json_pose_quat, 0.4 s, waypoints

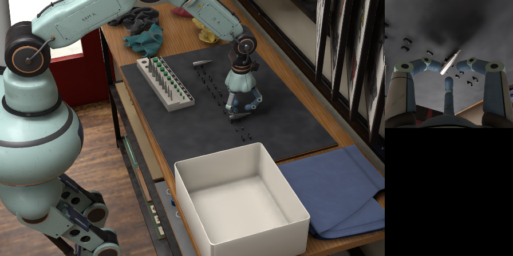R 574 -70 54, -2 0 -100, 7 -100 0, 32, tips 0 -24 133, 21 12 133, -21 12 133. Base. Camera -42 -1422 1151, 25 74 -62, 94 -34 -3
{"arm": {"position": [0.574, -0.070, 0.054], "rotation": [0.000, -0.999, -0.037, 0.009], "gripper": 0.032, "thumb": [0.000, -0.024, 0.133], "index": [0.021, 0.012, 0.133], "middle": [-0.021, 0.012, 0.133]}, "base": [0.000, 0.000, 0.000]}

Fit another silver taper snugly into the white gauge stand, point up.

{"arm": {"position": [0.591, -0.082, 0.027], "rotation": [0.000, -0.999, -0.048, 0.009]}}
